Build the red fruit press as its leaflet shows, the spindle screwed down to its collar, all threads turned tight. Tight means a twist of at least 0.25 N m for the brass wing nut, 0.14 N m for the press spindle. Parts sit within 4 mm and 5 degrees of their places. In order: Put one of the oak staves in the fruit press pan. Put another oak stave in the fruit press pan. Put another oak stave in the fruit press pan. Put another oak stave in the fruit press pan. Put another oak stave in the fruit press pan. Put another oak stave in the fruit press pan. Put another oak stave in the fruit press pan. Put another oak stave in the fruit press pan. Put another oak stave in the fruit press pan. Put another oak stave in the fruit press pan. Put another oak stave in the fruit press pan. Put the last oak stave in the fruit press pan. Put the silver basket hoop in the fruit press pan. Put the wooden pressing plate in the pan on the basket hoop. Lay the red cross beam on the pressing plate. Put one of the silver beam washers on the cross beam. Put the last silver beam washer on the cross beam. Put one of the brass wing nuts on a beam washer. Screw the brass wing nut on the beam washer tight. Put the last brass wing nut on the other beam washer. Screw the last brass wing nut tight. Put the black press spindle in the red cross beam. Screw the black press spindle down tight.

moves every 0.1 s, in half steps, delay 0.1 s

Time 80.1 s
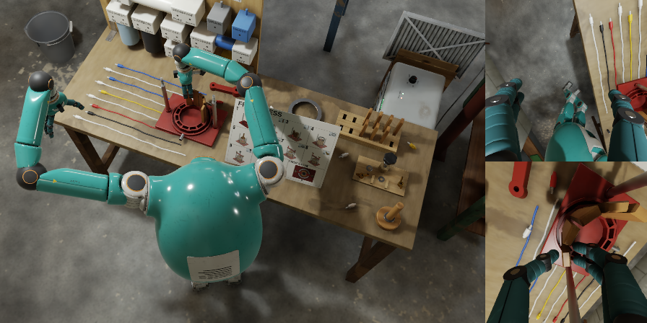C563 R454904536501600495513495401021t500480645i512518646m488518646e515843498 L348864471500600501566500575126t500575645i512426647m488426647e341839405

R532452499500512500500
R564460501500522500500
R592474498500530500500
R606484496500532500500e604468494
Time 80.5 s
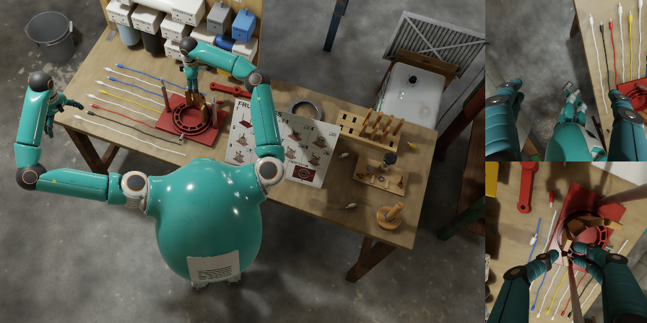C563 R466895536500600496498496400021t500480645i512519646m488519646e528837498 L348864471500600501566499575126t500575645i512426647m488426647e341839404

R610492496500534500500
R610496494500534498500
R610502492500534498500
R610498492500534500500
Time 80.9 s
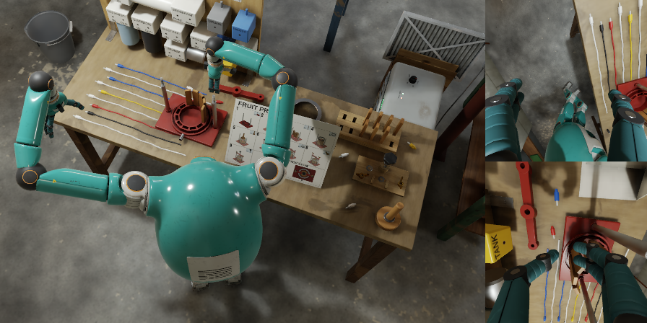C563 R491894535500600497473497404021t500480645i512519646m488519646e552832494 L348864471500600501566499575126t500575645i512426647m488426647e341838404

R610498490500534500500
R610500488500534498500
R610502484500534498500
R606502482500532500500
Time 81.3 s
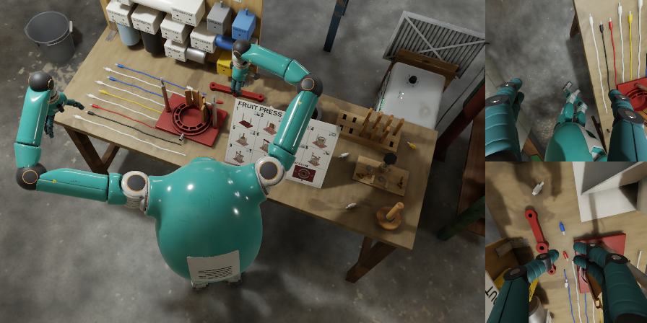C563 R512894533499600498452497413021t500480645i512519646m488519646e567832488 L348864471500600501566499575126t500575645i512426647m488426647e341838404

R606500478500534500500e577498445
R608498476500534498500e569498441
R606498474500534498500
R605498472500534498500
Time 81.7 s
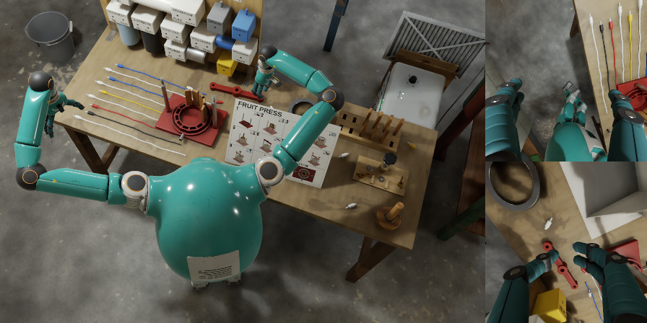C563 R539894527498600499428498430021t500480645i512519646m488519646e589832472 L348863471500600501566499575126t500575645i512426647m488426647e341838404

R605498470498534498500
R605494470500534498500
R603494472500534500500
R605494470500534500500
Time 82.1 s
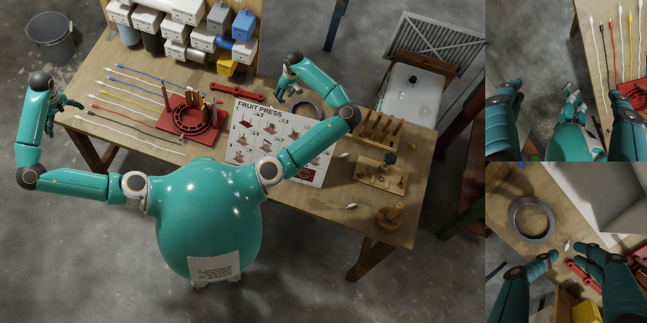C563 R562893520498600499413498451021t500480645i512519646m488519646e601836457 L348864471500600501566499575126t500575645i512426647m488426647e341838404

R605494472500534498500
R605494472500532498500
R603494472500532498500
R605496470500534498500
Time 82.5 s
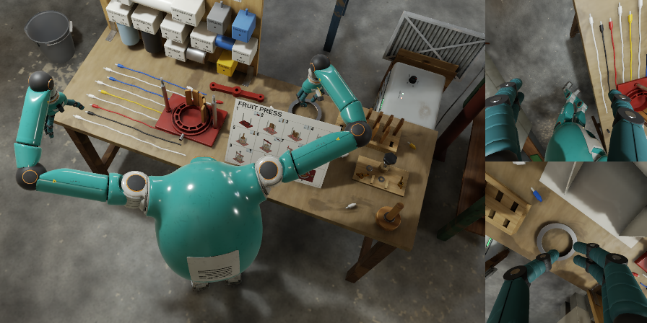C563 R586892514498600500403498475021t500480645i512519646m488519646e608840443 L348864471500600501566499575126t500575645i512426647m488426647e341838404

R605496472500534498500
R606498474500534498500e513518460
R606500474500534498500
R605500472500534498500
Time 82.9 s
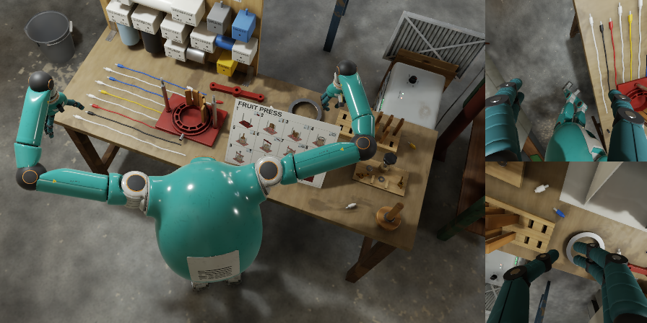C563 R609892507499600500400499501021t500480645i512519646m488519646e611843434 L348864471500600500566500575126t500575645i512426647m488426647e341838404

R607502472500534498500
R605508472500534498500
R602514474500532498500
R592518478500530498500
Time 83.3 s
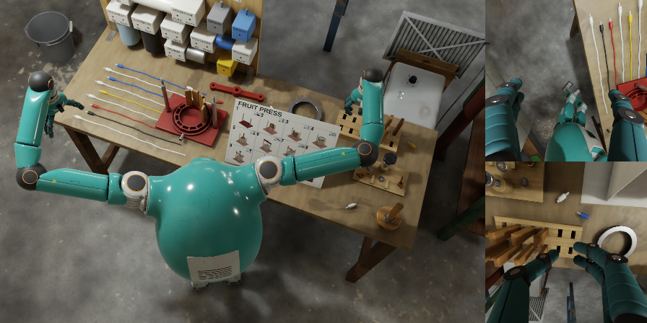C563 R629893501499600500403499523021t500480645i512519646m488519646e612844430 L348863471500600501566499575126t500575645i512426647m488426647e341838404

R564526485500522498500
R534532491500514498500
R512520498
hold
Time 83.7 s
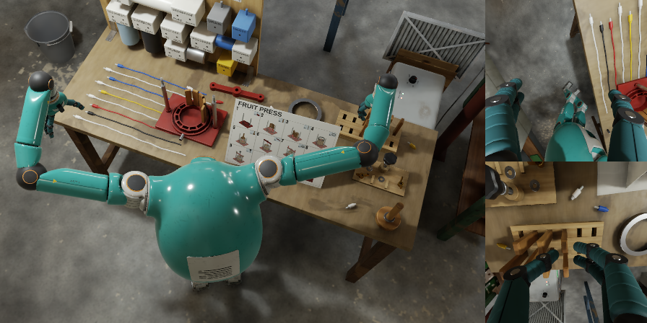C563 R641898498500600500407500537021t500480645i512519646m488519646e612844430 L348864471500600501566499575126t500575645i512426647m488426647e341838404

R500500500
hold
R500504500
R500520500e502508500
R502536500e502510498
